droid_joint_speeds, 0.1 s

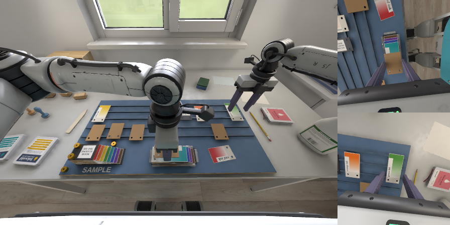R joints 97 52 -99 83 -85 87 -150, 523 -336 62, 0 0 -100, 1 -100 0, 66. L joints 93 15 -86 117 95 -93 13, 311 5 88, 0 0 -100, -100 -1 0, 57. Torso joints 240. Base. Head 0 49. Camera 148 0 457, 66 0 -75, 0 -100 0

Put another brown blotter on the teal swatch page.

[0.00, 0.00, 0.00, 0.00, 0.00, 0.00, 0.00, 0.48, -0.01, 0.10, 0.01, 0.08, 0.00, -0.01, -0.02, 0.58, 0.000, 0.000, 0.000, 0.00, 0.00, 0.00]
